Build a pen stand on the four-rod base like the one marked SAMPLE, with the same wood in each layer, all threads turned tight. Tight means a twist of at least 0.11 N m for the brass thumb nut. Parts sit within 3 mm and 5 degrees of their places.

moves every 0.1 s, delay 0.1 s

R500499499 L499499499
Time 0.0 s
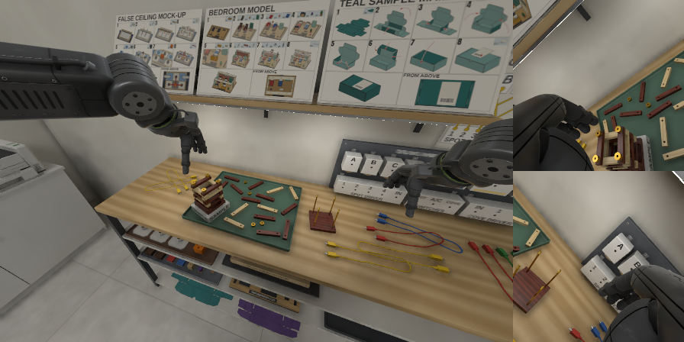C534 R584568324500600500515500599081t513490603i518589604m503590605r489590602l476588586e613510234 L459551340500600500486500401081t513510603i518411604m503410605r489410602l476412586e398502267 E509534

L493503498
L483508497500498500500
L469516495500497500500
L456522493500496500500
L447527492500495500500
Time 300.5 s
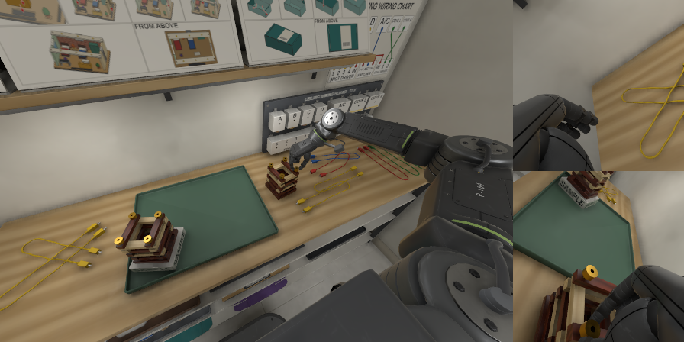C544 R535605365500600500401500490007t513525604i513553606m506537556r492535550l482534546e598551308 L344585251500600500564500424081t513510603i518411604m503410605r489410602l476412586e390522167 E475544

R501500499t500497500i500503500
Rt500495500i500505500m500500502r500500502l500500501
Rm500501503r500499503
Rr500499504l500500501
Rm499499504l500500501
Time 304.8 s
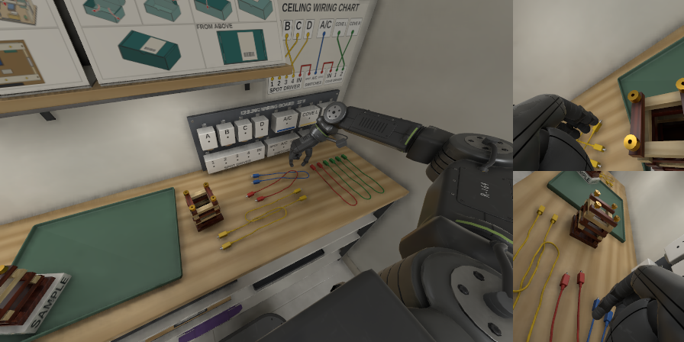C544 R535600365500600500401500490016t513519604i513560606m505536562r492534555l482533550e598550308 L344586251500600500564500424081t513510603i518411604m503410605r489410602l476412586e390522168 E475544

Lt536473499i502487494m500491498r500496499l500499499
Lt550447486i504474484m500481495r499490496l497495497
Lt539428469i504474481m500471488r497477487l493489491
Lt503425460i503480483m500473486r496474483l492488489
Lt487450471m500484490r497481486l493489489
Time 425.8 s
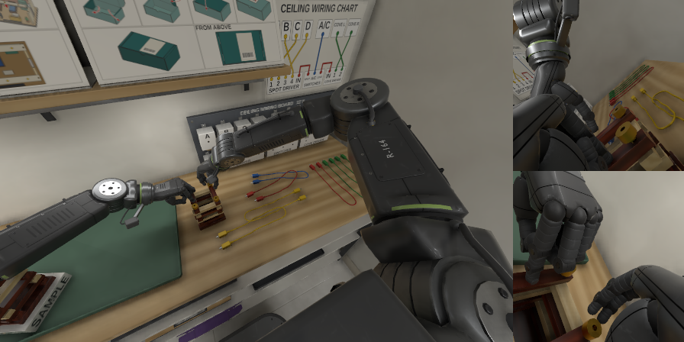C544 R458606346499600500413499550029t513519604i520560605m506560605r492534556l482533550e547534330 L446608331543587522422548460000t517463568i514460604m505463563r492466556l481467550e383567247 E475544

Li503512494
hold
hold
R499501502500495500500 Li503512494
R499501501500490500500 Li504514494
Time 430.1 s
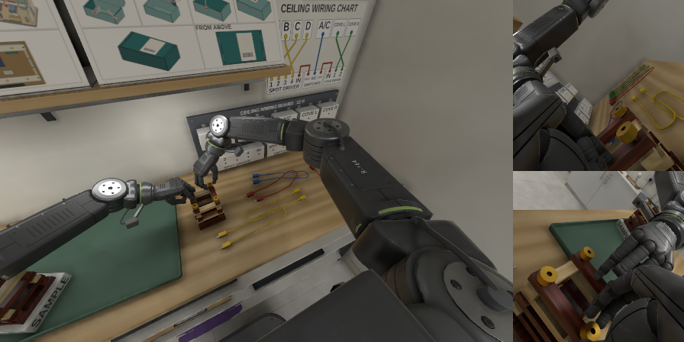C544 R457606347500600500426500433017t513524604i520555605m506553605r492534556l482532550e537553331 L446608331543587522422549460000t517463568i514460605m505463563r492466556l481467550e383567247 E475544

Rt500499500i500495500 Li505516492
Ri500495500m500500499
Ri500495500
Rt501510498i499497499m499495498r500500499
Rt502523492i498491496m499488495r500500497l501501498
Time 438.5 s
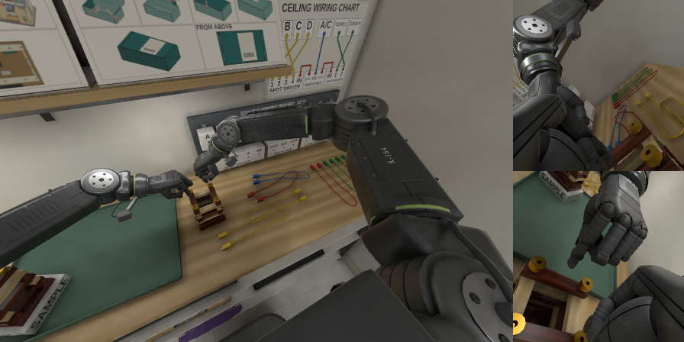C544 R458600344500600500400500491000t522541570i514544606m505537568r491534560l480532558e551541329 L447600330542588522422547459000t517463568i515463604m505463562r492466556l481467550e382562245 E475544

Rm500499495r500500498l501500495 Li499496501
Rt499499499i500499500m500500495 Lt500499504i499491503m500500502
Rt499499499 Lt499504520i499478505m499498515
Rt499499499i500499500 Lt497522534i499464503m499485532
Ri500499500 Lt496542532i504460499m500457539
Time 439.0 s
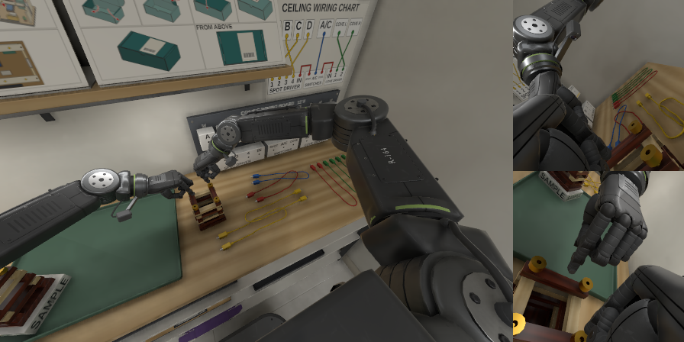C544 R458600344500600500400500491000t519537569i514541605m505537562r491533556l481532550e551541329 L447600330542588522422547459000t517464579i514449607m504464571r492466556l481467550e382562245 E475544

Rt499500499 Lt496543517i505469496m501454528l501500500
Lt498528503i503484497m501463511
Lt499513497i503490497m501481500
Lt500505499
hold
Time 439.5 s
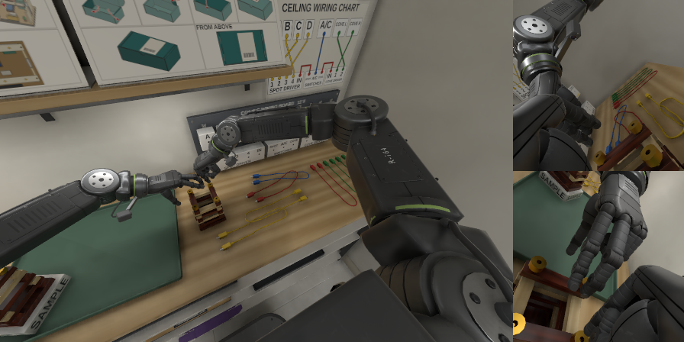C544 R458600344500600500400500491000t518537568i515539604m505537562r491533556l482532550e551541329 L447600330542588522422547459081t513509604i519415606m505413605r492466556l482467550e382562245 E475544

Lt500497501i501499500m500502500
R501499498499498502500 L500498500500502502500t500488501i500505500m500508500
R502499497497496505500 L499497502500506506500t500485501i500510500m500513500e505490512
R504499496496494509500 L499495505499510511500t500487500i500510499m500513500
R506499496494491513500 L498493507499513514500t500489500i500509500m500513501
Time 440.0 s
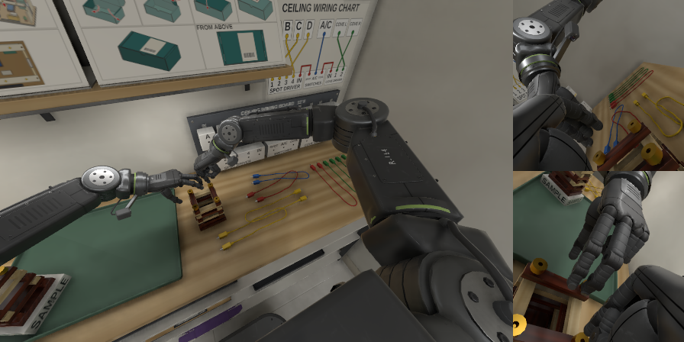C544 R458600344498600498401497488000t518537567i515539604m505537562r491533556l482532550e552542329 L446600330540590520419544462064t513498605i520422606m505421605r492466556l482467550e383562246 E475544

R507499495493490516500 L498493508499516516500t500488500i500511500m500512501
R507499494493489517500 L498496509498517517500t500488500i500512500m500512500
R507500494494489518500e513531497 L497498509497518518500t500495500i500511500m500505500
R506501494494489518500 L497500509497518518500t500497500i500505500m500506500
R506501494495489518500 L497501508496518517500i500501500m500502500
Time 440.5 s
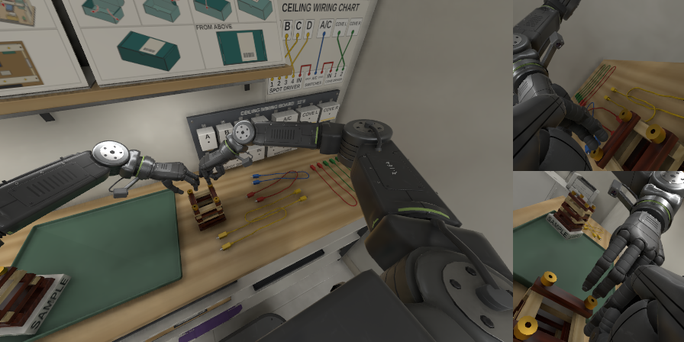C544 R460600341477596487407474475000t518537567i515539604m505537562r491533556l482532550e559553328 L444599334522597510404523482034t513484605i520438606m505436605r492466556l482467550e389554256 E475544

R506501494495489518500 L497502508495518516500t501486497i500506499m500508498r500500498l500500499
R506501494495489519500 L498502507495516514500t500498500i500502500m500501500r499500500l500500501
R506502494496490519500 L498501506496514512500i500501500l500500501
R506502495497491517500 L499501504497509509500r500500501l500500501
R504502495497493514500e499527493 L499500501
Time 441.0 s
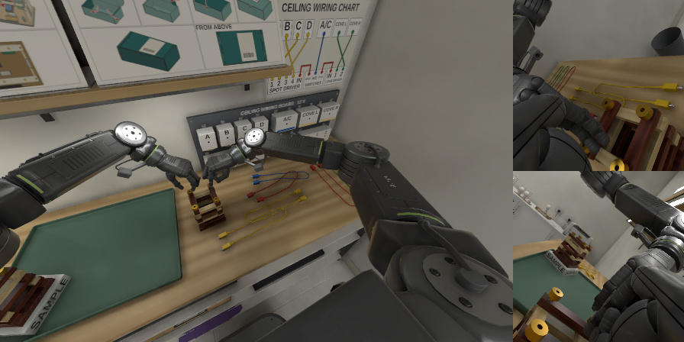C544 R461600339456586476421450464000t518537567i515539604m505537562r491533556l482532550e563566326 L442600337503600501400503504027t513480604i520441605m505440605r491466556l482467551e400550268 E475544

R502501496498495510500e497520495
Re497513497 L499499498500501501500
hold
hold
hold
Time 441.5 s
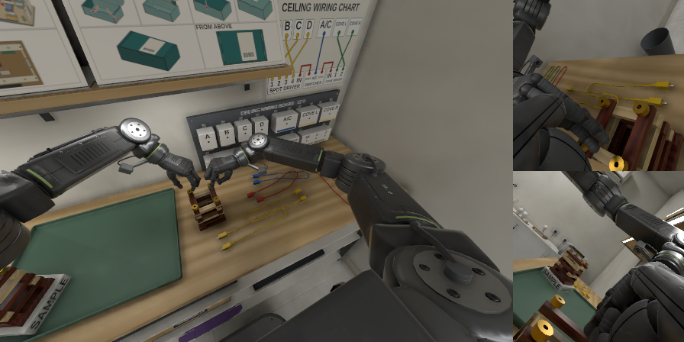C544 R462600338448581472429441462000t518537567i515539604m505537562r491533556l482532550e563573324 L442600337500600500400500507029t513482605i520440605m505440606r492466556l482467551e403549270 E475544

hold
hold
hold
R499499498 L499500499
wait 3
R500507499 L500505498e502501502
R500515499 L500512498e503505502
R500519499 L500516499e504507503
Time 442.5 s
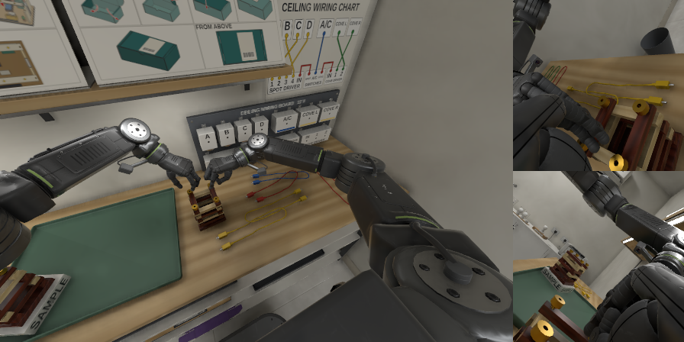C544 R462601338448581472429441462000t518537567i515539604m505537562r491533556l482532550e563573324 L442600337500600500400500507029t513482605i520440605m505440606r492466556l482467551e403549270 E475544

R500518499 L500516499
R500511499 L501511498
L501505498
hold
hold
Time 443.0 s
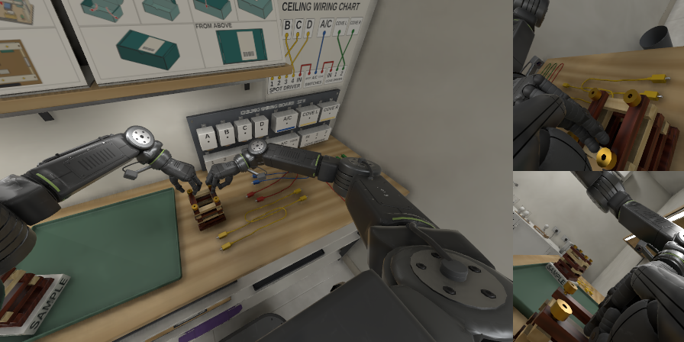C544 R462607338448580471429441462000t518537567i515539604m505537562r491533556l482532550e562576323 L442605337500600500400500507029t513482605i520440605m505440606r492466556l482467551e403551270 E475544

R500500499
R500503499
R500505499
R500507499
R500508499
R500509498
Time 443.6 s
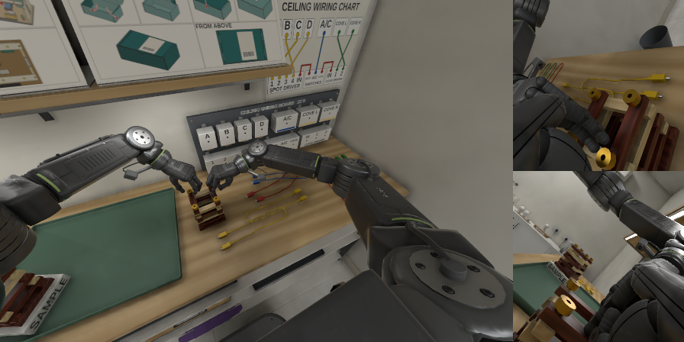C544 R462608338448580471429441462000t518537567i515540604m505537562r491533556l482532550e562577323 L442605337500600500400500507029t513482605i520440605m505440606r492466556l482467551e403551270 E475544

R499510498
R499511498i500499500
R498512498
R498513498i501497499
R497513498
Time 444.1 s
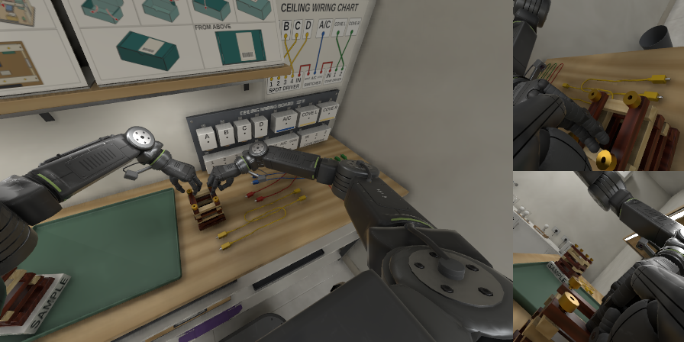C544 R462609339447580472430440462000t517537567i514544606m505537562r491533556l482532550e561578323 L442605338500600500400500507029t513482605i520440605m505440606r492466556l482467551e403552271 E475544

Ri501496499
Ri501494498
hold
Ri501492498
Ri501491497
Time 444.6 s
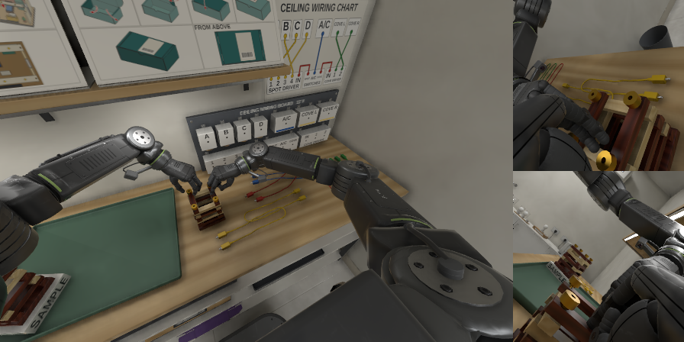C544 R462609339447580471430440462000t517537567i514547606m505537562r491533556l482532550e560578323 L442605338500600500400500507029t513482605i520440605m505440606r492466556l482467551e403552271 E475544

Ri501490497
R496513497 L498500503
R496514497i502490497 L498500510
Ri502490497 L494500512
Ri502488496 L486501510
Ri502487496 L483501501
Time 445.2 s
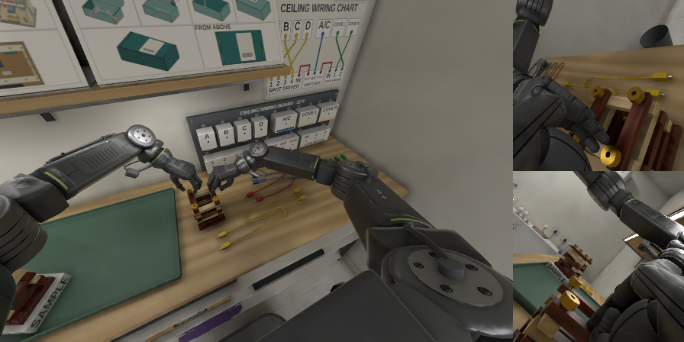C544 R462609340447580471430439462000t517537567i514545606m505537562r491533556l482532550e560578324 L441605340500600500400500507029t513482605i520440605m505440606r492466556l482467551e405552273 E475544

L486500491
Ri502486495 L491500483
L493501478i500508499
Ri503485494 L497501478i500509499
Ri503484494 L503501482m501507498e486495489
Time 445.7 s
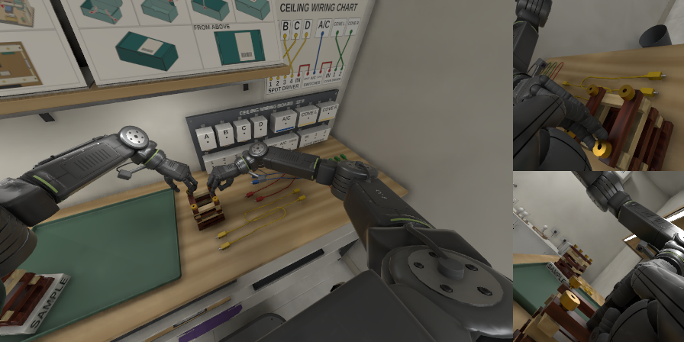C544 R461609339447579471430439462000t517537567i513545606m505537562r491533556l482532550e560578323 L437605337500600500400500507034t513482605i520437606m504434607r492466556l482467551e401552270 E475544

Ri503483494 L511501493i501500500m501509498e498494498
L517500507i500498500m500507498
Ri503484493 L515500518m500501500
Ri503486494 L506501526m500499500
Ri503485494 L494501523m500498501
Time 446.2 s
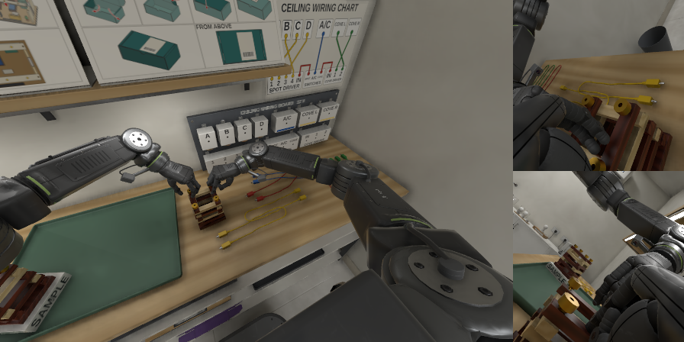C544 R462608340447580472430440462000t517537567i514542605m505537562r491533556l482532550e561578324 L442605336500600500400500507028t513482605i520440605m505442605r492466556l482467551e401551271 E475544

Ri504483493 L484501514
Ri504482492 L482500502
L486500490
Ri504481492 L491501483i500504500
L493501478i500508500
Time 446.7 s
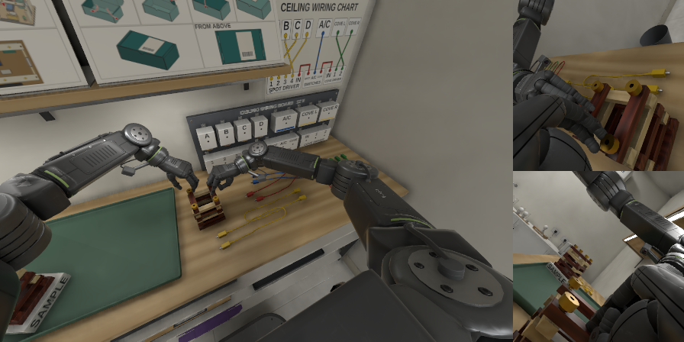C544 R461609339447580471430439462000t517537567i514543606m505537562r491533556l482532550e560578324 L438605340500600500400500507032t513482605i520433606m505440605r492466556l482467551e405552273 E475544

Ri504480491 L497501479i500509499
Ri504480491 L503501481i500507499m501506498
Ri505480491 L511501493i500501500m501509498e498496499
Ri504481491 L517500507i500498500
Ri504481491 L515500519m500501500
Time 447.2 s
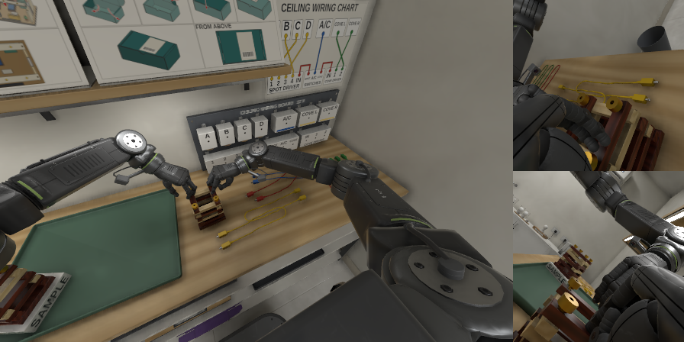C544 R462608340447580472430440462000t517537567i514542605m505537562r491533556l482532550e561578324 L439605334500600500400500507028t513482605i520443605m505440605r492466556l482467551e398551268 E475544

L506501526m500499500
L494501523
L484501514
L482500502
L487501491
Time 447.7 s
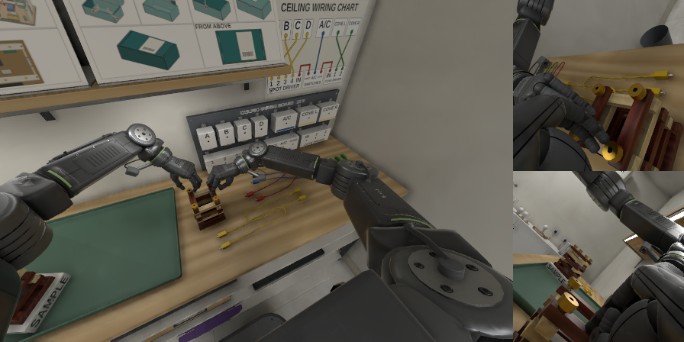C544 R461608339447580471430439462000t517537567i514542605m505537562r491533556l482532550e560578324 L440605341500600500400500507029t513482605i520440605m505440605r492466556l482467551e406552274 E475544

Ri505479490 L491501483
L493501479i500508500e476493481
Ri505479489 L497501478i499509499
R498516498501500497500i505478489 L504501481i499506499
L509501493i500501500m501509499
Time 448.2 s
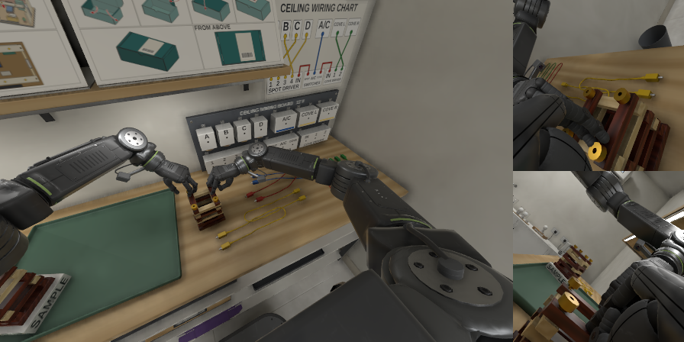C544 R461609339447579471430439462000t517537567i514542605m505537562r491533556l482532550e560578324 L438606335500600500400500507033t513482605i520440605m505433606r492466556l482467551e399552269 E475544

R499516499 L513501510i500498500
R499516499 L512501518m500501500
Ri505478488 L508501515
L503501508m499499500
hold
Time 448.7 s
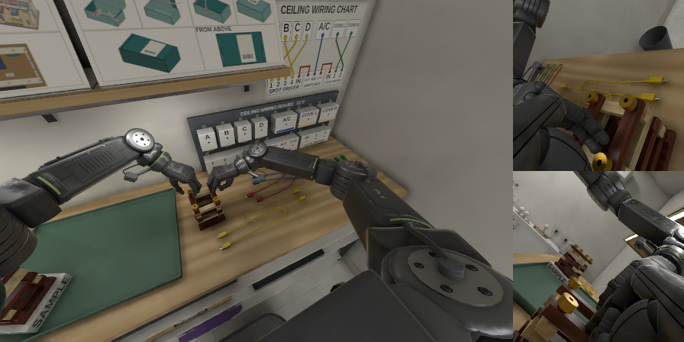C544 R461610340447580472430440461000t517537567i514542605m505537562r491533556l482532550e560578324 L442606337500600500400500507029t513482605i520440605m506441605r492466556l482467551e403553272 E475544

R498515498 Lm500499500
Ri505477487
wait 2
L499501501
Ri506477487 L499501502
hold
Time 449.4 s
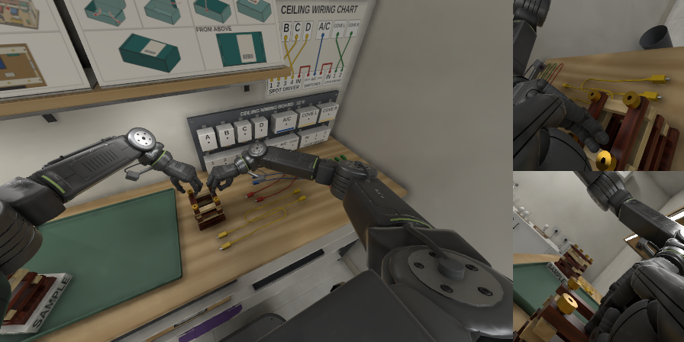C544 R461609339447580472430440461000t517537567i514541605m505537562r491533556l482532550e560578324 L442606338500600500400500507029t513482605i520440605m505440605r492466556l482467551e403553272 E475544

L500501502
hold
hold
hold
L498501507
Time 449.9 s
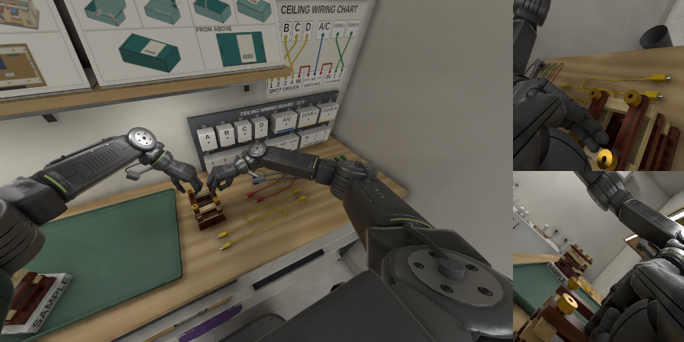C544 R461609339447580472430440461000t517537567i514541605m505537562r491533556l482532550e560578324 L442606339500600500400500507029t513482605i520440605m505440605r492466556l482467551e404553272 E475544

Ri506476487 L496501513
L489501512
L484500507
R500515499 L484500496
L489500487
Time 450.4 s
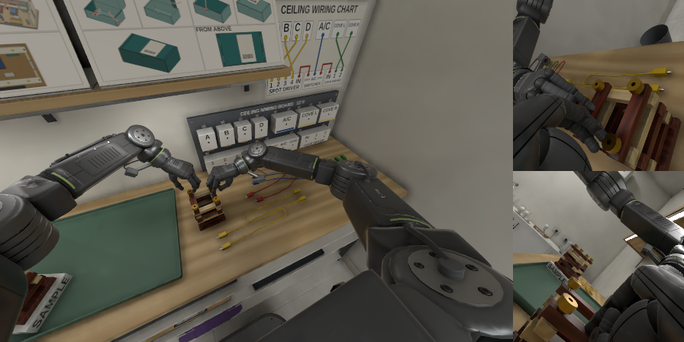C544 R461609339447580472430440461000t517537567i514540605m505537562r491533556l482532550e560578324 L439606342500600500400500507032t513482605i520435605m505440605r492466556l482467551e407554274 E475544

L492501481i500508500e476495482
L495501478i501511500e476495482
L501502480i500512499e482496486
L508501485m501510498e490496492
Ri506477487 L515501500i500500499m501511498
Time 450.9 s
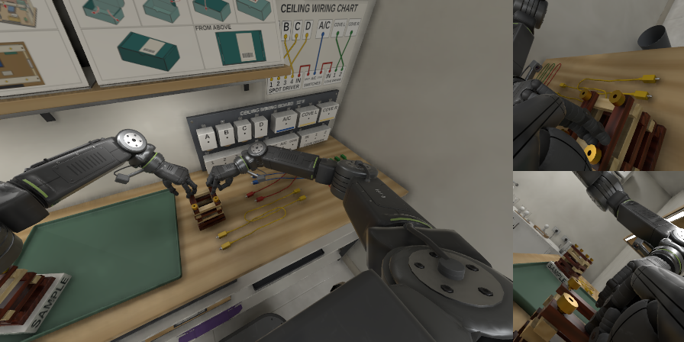C544 R461609339447580472430440461000t517537567i514540605m505537562r491533556l482532550e560578324 L438606335500600500400500507031t513482605i520443605m505434606r492466556l482467551e399552269 E475544

L519501513i500497500m500506499
L512501524m500501500
Ri505480488 L501501526m500498501
Ri505479488 L488501519
L481501509
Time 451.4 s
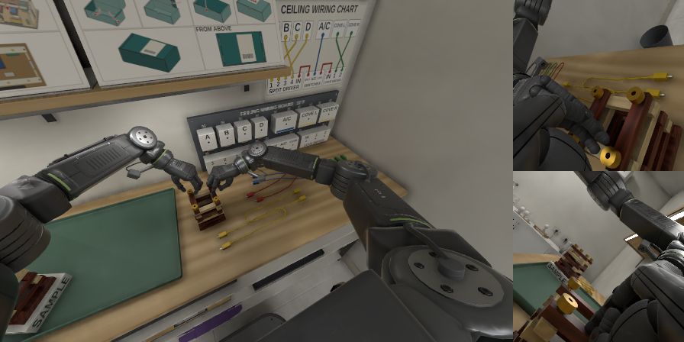C544 R461609339447580472430440461000t517537567i514541605m505537562r491533556l482532550e560578324 L442606340500600500400500507028t513482605i520441605m506441605r492466556l482467551e405553273 E475544

L483501496
L488501487
L492501480
L495501478i500510500e476493482
L501501480i499511499
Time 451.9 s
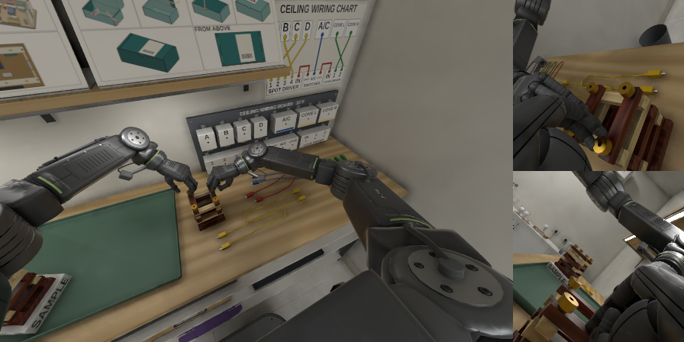C544 R461609339447580471430440461000t517537567i514543605m505537562r491533556l482532550e560578324 L437606338500600500400500507035t513482605i520435606m504434607r492466556l482467551e403554271 E475544

L508501485i499506500m501509498
Ri506476487 L515501499i500499500m500510497
Ri506476486 L518501513
Ri506476486 L511501523m500501500
Ri506476486 L500501526m500498501
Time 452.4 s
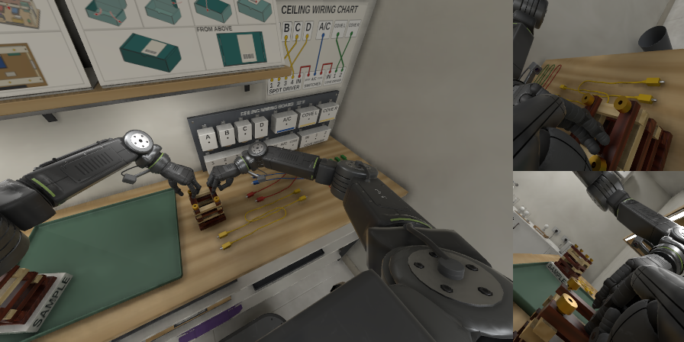C544 R462609340447580472430440461000t517537567i514541605m505537562r491533556l482532550e560578324 L442606337500600500400500507028t513482605i520441605m505442604r492466556l482467551e401552270 E475544

L488501519
Ri506475486 L481501509
L483500496
L488500487
Ri506475486 L492501480i500507499
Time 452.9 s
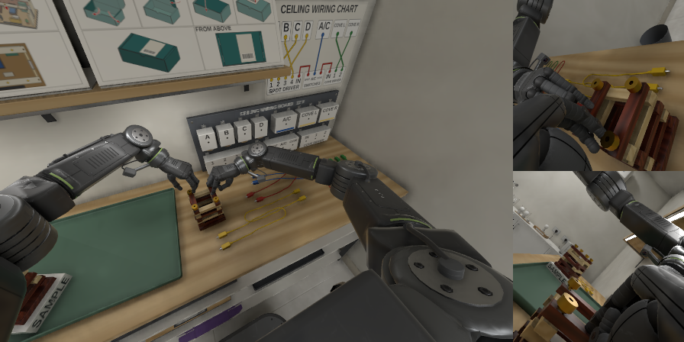C544 R461609339447580471430440461000t517537567i514541605m505537562r491533556l482532550e560578324 L438606341500600500400500507033t513482605i520432606m505440605r492466556l482467551e406554274 E475544

L495501478i500511499e476493482
L501501479i499512499
L508501485m501509498
L515501499i500499500m501511498
L518501513
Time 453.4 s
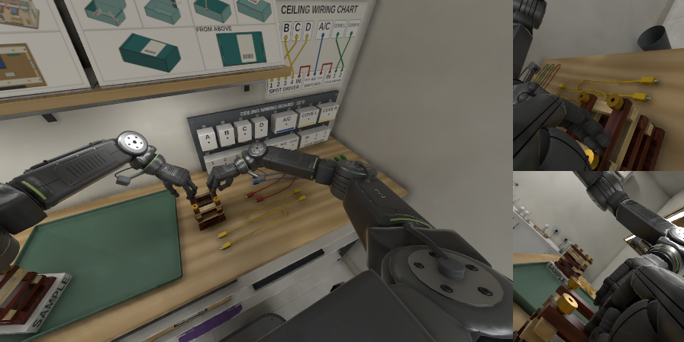C544 R461609340447580472430440461000t517537567i514540604m505537562r491533556l482532550e561578324 L439606334500600500400500507028t513482605i519444605m505439605r492466556l482467551e399552269 E475544

L512501524m500501500
Ri505477487 L501501526m500498500
Ri505477487 L489501519i500499500
Ri505478487 L482501509
Ri505477486 L483501496
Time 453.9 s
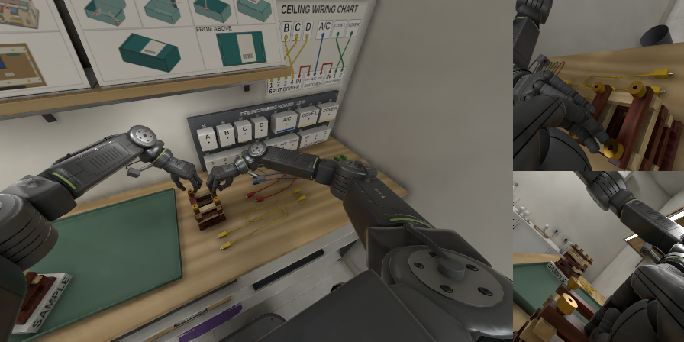C544 R461609339447580472430440461000t517537567i514540604m505537562r491533556l482532550e560578324 L440607341500600500400500507029t513482605i520440605m505440605r492466556l482467551e407554274 E475544

Ri505478487 L488501487
Ri505476486 L492501480i500507500
Ri506475486 L495501478i500511499e476493482
L501501479i500511499m501503500
Ri506474485 L508501485m501509499
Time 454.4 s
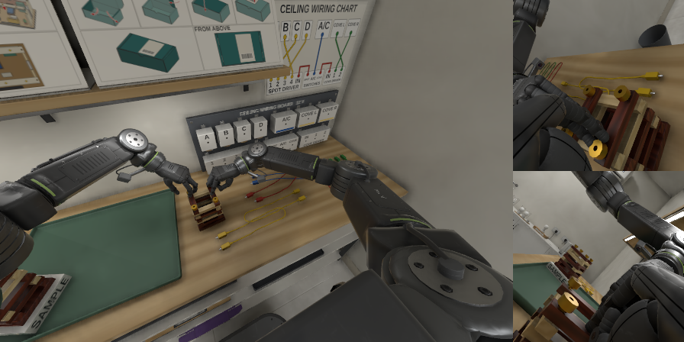C544 R461609339447580471430440461000t517537567i514543605m505537562r491533556l482532550e560578324 L437606336500600501400500507033t513482605i520440605m504432606r492466556l482467551e401553270 E475544

Ri506474485 L515501499i500499500m501510499
L518501513
Ri506475485 L511501524i500497500m500501500
L501501526m500498500
L489501519
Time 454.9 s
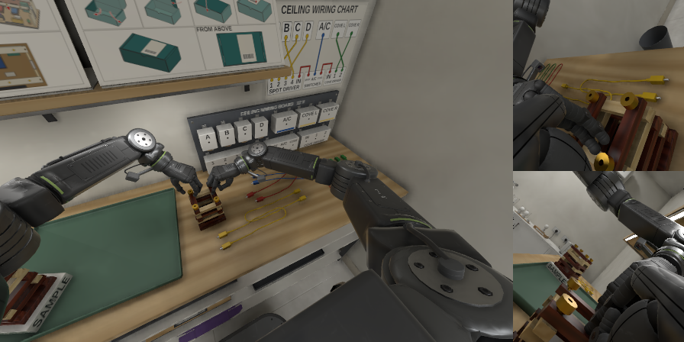C544 R461609339447580472430440461000t517537567i514541605m505537562r491533556l482532550e560578324 L442607339500600500400500507028t513482605i520440605m505442605r492466556l482467551e403553272 E475544

L481501509
L483500496
L488501487
L492501480i500507500e476493484
L495501478i500511499e476493482
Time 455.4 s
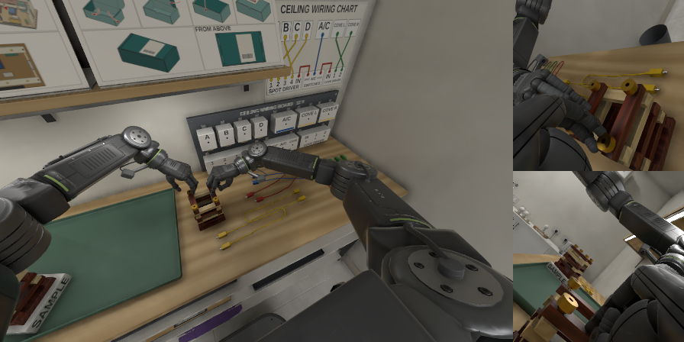C544 R461609339447580471430440461000t517537567i514542605m505537562r491533556l482532550e560578324 L438607339500600500400500507034t513482605i520432606m505439605r492466556l482467551e405554273 E475544

Ri506473484 L501501480i499511499
L508501485m501509498
L512501501i500499500m501510498
Ri506474484 L514501515m500507499
L511501518m500501500
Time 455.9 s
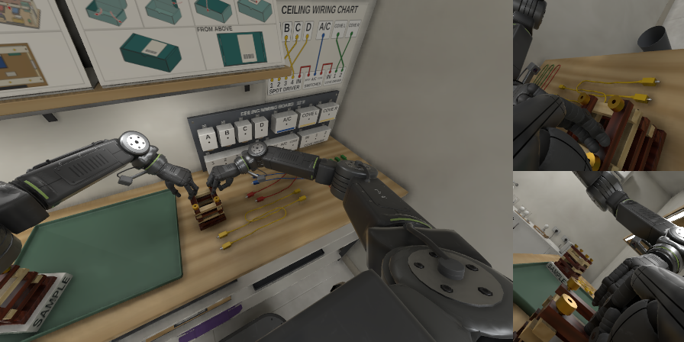C544 R462609340447580472430440461000t517537567i515540604m505537562r491533556l482532550e561578324 L440607335500600500400500507028t513482605i520442605m506441605r492466556l482467551e400552269 E475544

L506501512m499499500
Li500499500
hold
hold
L499501507
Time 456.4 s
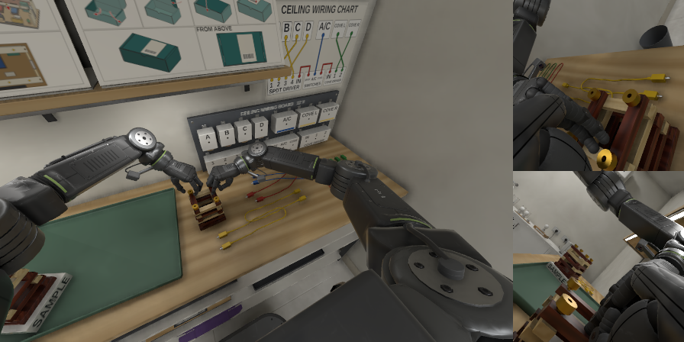C544 R461609339447580472430440461000t517537567i514540605m505537562r491533556l482532550e560578324 L442607339500600500400500507029t513482605i520440605m505440605r492466556l482467551e404553272 E475544

L497501513
L490501513
L484501507
L484501496
L488501487
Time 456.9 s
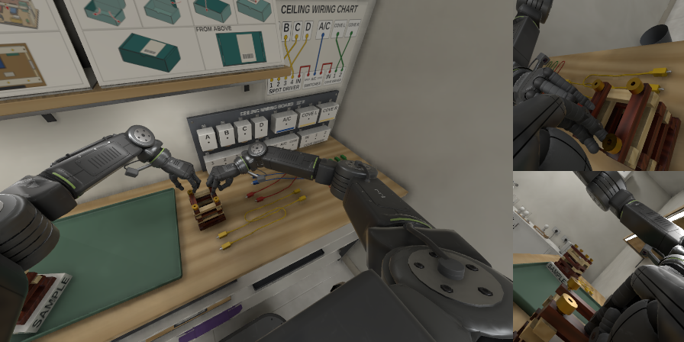C544 R461609339447580472430440461000t517537567i514540605m505537562r491533556l482532550e560578324 L439607342500600500400500507031t513482605i520435606m505440605r492466556l482467551e407554274 E475544

L492501481i500507500
L495501479i500511500e477494483
L502501480i499512499
L508501484i499508499m503508499
L515501499i500500499m502511499
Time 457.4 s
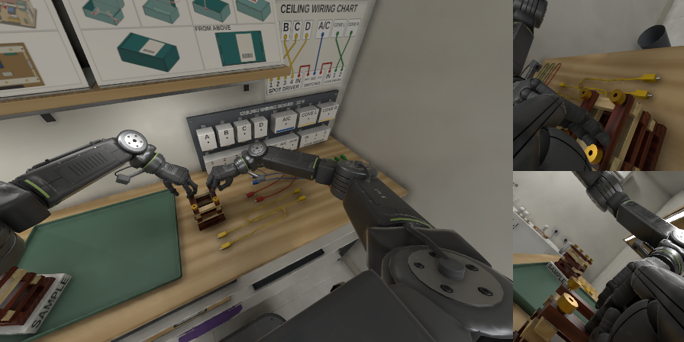C544 R461609339447580472430440461000t517537567i514541605m505537562r491533556l482532550e560578324 L438606335500600500400500507031t513482605i520442605m504434606r492466556l482467551e400552269 E475544

L518501513i500497500m501507499
L512501524m500501500
L501501526m500498500
L489501519
L481501508
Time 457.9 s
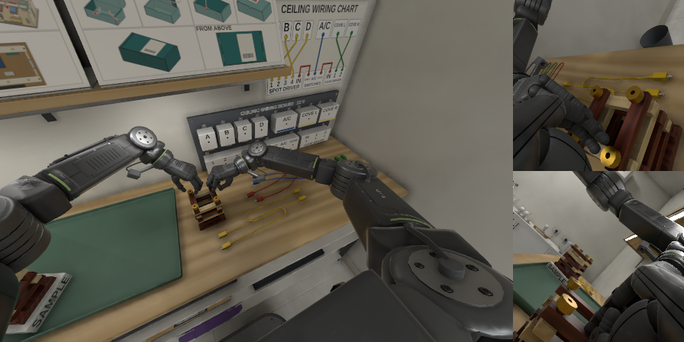C544 R461609339447580472430440461000t517537567i514540605m505537562r491533556l482532550e560578324 L442606341500600500400500507028t513482605i520441605m506441605r492466556l482467551e405553273 E475544

L483501496
L488501487i500502500
L493501481i501507500e476495482
L495501478i501511499e476493482
L501501480i500512499
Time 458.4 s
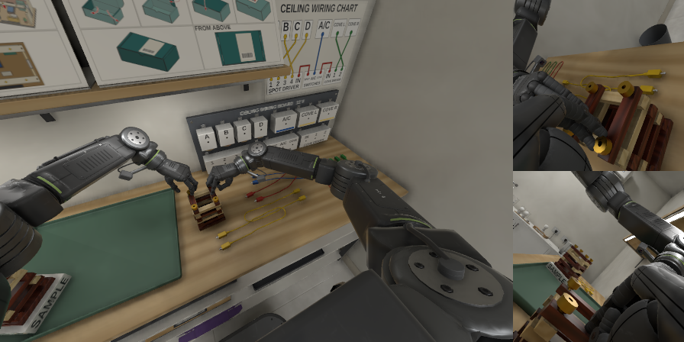C544 R461609339447580471430440461000t517537567i514542605m505537562r491533556l482532550e560578324 L437606338500600500400500507035t513482605i521435606m504434606r492466556l482467551e403553271 E475544

L508501485i499506499m501509498
L515501499i500499500m500510498
R500515499i506474484 L518501513
L512501524m500501500
L501501526m500498500
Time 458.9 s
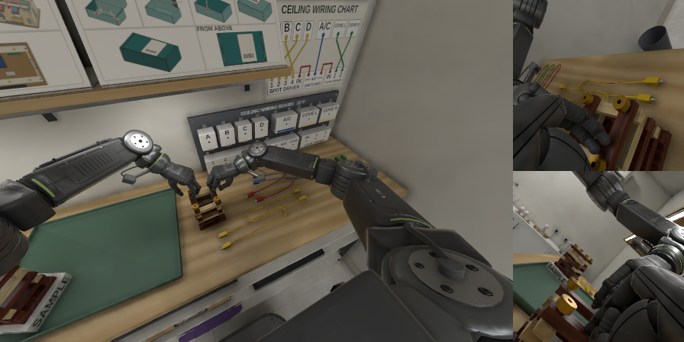C544 R461609340447580472430440461000t517537567i514540604m505537562r491533556l482532550e561578324 L442607336500600500400500507028t513482605i520441605m505442605r492466556l482467551e401552270 E475544

L489501519i500499500
L481501509
L483501496
L488501487
L493501480i499508500e476494484
